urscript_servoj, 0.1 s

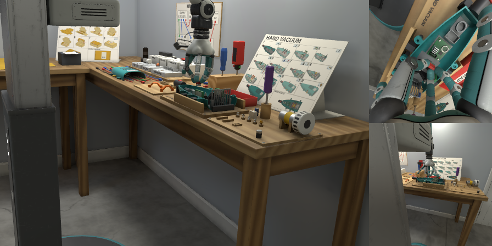R joints -1 41 116 -4 23 21, 510 0 951, -1 -3 -100, 96 -29 -1, 13, tips 0 -16 147, 112 -37 129, 9 14 147, -6 8 146, -111 -37 130. Torso joints 856. Base. Camera -221 -1229 1179, 46 84 -27, 88 -47 4
servoj([-0.0116, 0.7221, 2.0313, -0.0618, 0.4020, 0.3615])
rq_move(235)
set_thumb([0.000, -0.016, 0.147])
set_index([0.112, -0.037, 0.129])
set_middle([0.009, 0.014, 0.147])
set_ring([-0.006, 0.008, 0.146])
set_little([-0.111, -0.037, 0.130])
set_torso([0.856])
set_base([0.000, 0.000, 0.0000])

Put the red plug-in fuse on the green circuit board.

servoj([-0.0256, 0.7789, 2.0102, -0.0599, 0.3642, 0.3753])
rq_move(255)
set_thumb([0.000, -0.010, 0.144])
set_middle([0.006, 0.005, 0.143])
set_little([-0.111, -0.036, 0.130])
set_base([0.000, 0.000, 0.0001])
